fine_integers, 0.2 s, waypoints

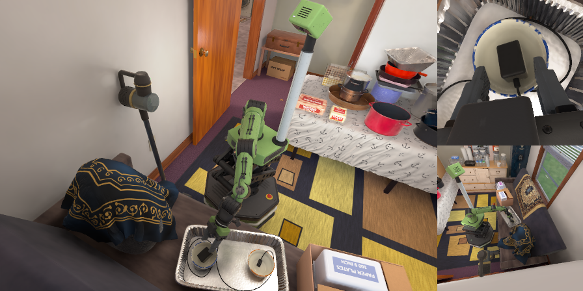R 579 297 113, 50 -2 -86, -19 -98 -9, 55. Camera 957 677 1133, -54 -54 -64, -75 66 7
57928,29747,11317,-29776,3180,-8084,5516

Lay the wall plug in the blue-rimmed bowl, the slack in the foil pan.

56719,29762,15241,-29825,3247,-7992,5516
